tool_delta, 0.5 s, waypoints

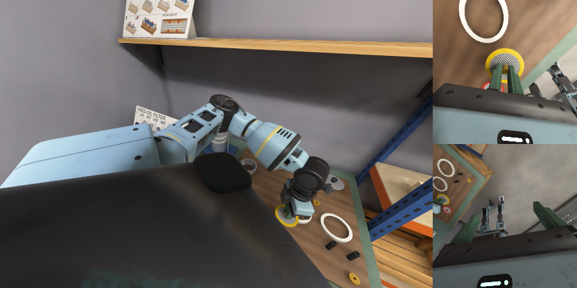R 459 116 -151, 0 100 0, 44 -1 -90, 110. L 252 505 250, 0 100 -1, -15 -1 -99, 12. Base. Head 64 38. Camera 598, 0 62 79, 100 0 0

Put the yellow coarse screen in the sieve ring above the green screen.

R500500499500500500500 L368359447501500500495 B500500500 E500500
